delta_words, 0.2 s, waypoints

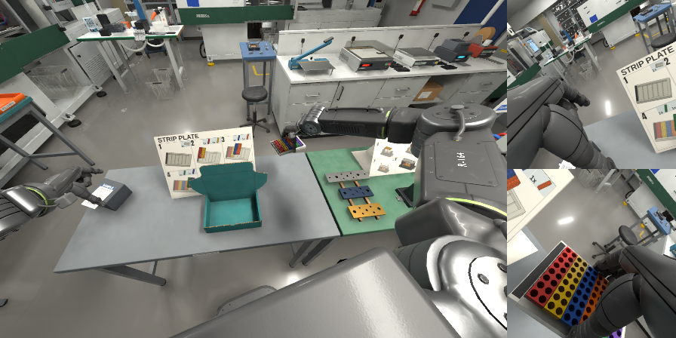R 149 496 553, -1 100 0, -39 0 92, 81, tips 12 -8 104, 18 86 105, 3 86 105, -10 86 102, -23 81 89. L -408 372 250, 10 93 35, 38 29 -88, 59, tips 13 10 103, 13 -86 105, 5 -36 62, -9 -34 56, -18 -33 50. Base. Head -19 50. Camera 728, 0 77 64, 100 0 0

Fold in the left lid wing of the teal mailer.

R left 4 up 3 near 3 tipaway 0 close 14t500532502i499481503m500492500r501494501l500501500 L left 5 down 1 near 4 tipaway 0 close 1t500500500i500497499m500499499r500500499l500500500 B489545471 E500500
